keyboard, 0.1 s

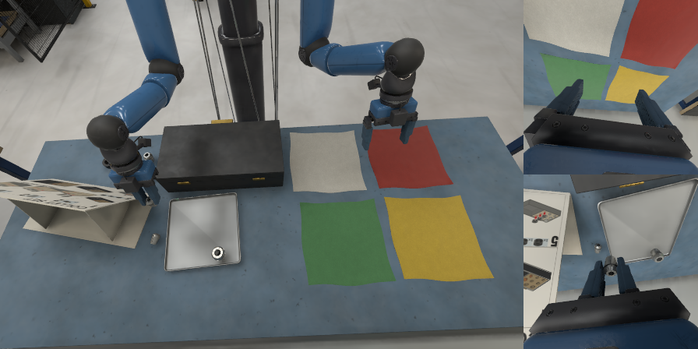R -337 610 244, 3 95 -31, 100 -1 9, 25. L 323 560 388, 14 94 -31, 99 -11 10, 94. Base. Camera 788, -3 89 46, 100 4 0

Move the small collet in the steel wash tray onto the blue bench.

R> a20 w11 x25
